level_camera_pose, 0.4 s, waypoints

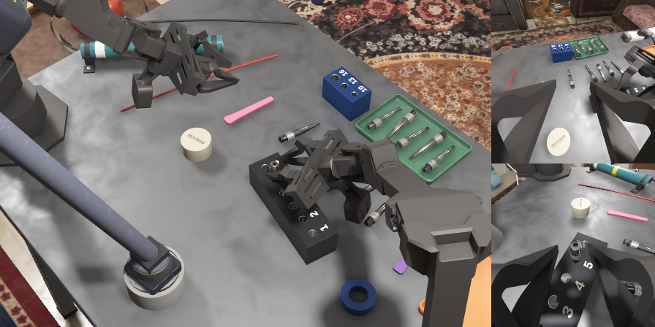R 22 1013 790, -69 59 42, 52 0 85, 37. L -61 909 918, 77 61 18, 28 -6 -96, 42. Camera 1109, -3 78 62, 100 3 0
R505753447431559542552500585037 L485727480577561518528494404042

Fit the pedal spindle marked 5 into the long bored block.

R516740441431558543553500585037 L485727480577561519528494404041
